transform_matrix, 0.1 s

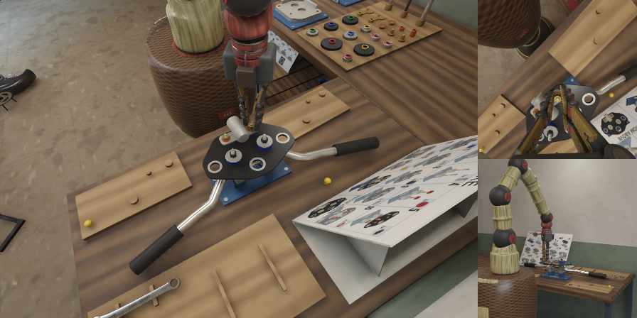R 430 -14 991, 0 0 -100, 62 78 -1, 14. Camera 807 -197 1422, -54 20 -82, 43 90 -7
matrix: -0.783 0.622 -0.004 0.430 0.622 0.783 -0.003 -0.014 0.001 -0.005 -1.000 0.991; gripper: 0.014

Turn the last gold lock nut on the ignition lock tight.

matrix: -0.703 0.711 -0.006 0.430 0.711 0.703 -0.003 -0.013 0.002 -0.007 -1.000 0.991; gripper: 0.008
